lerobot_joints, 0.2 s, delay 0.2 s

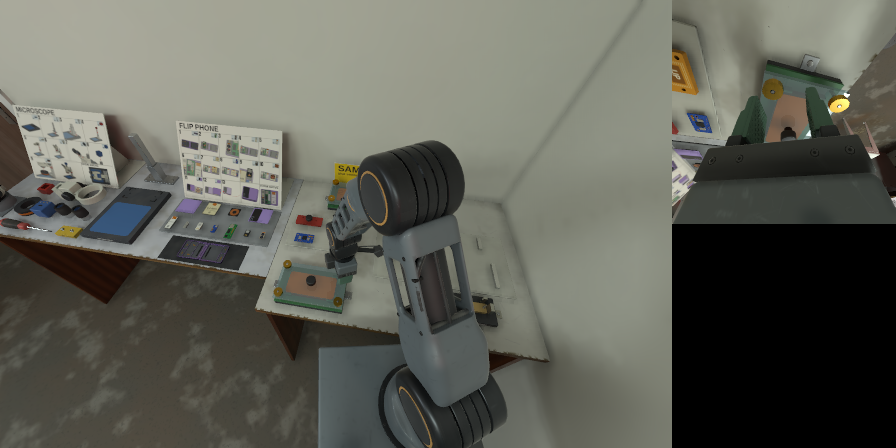R joints -21 33 123 0 25 -83, 407 131 888, -1 0 -100, -97 -24 1, 50. Torso joints 560. Base. Camera 17 164 1583, 64 -2 -77, -4 -100 0
{"j1.pos": -20.7, "j2.pos": 32.9, "j3.pos": 122.7, "j4.pos": 0.3, "j5.pos": 24.8, "j6.pos": -83.5, "grip.pos": 53, "t1.pos": 560.0, "forward.pos": 0.0, "left.pos": 0.0, "turn_left.pos": 0.0}

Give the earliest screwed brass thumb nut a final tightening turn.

{"j1.pos": -19.6, "j2.pos": 37.7, "j3.pos": 119.2, "j4.pos": -0.5, "j5.pos": 23.6, "j6.pos": -112.0, "grip.pos": 53, "t1.pos": 560.0, "forward.pos": 0.0, "left.pos": 0.0, "turn_left.pos": 0.0}
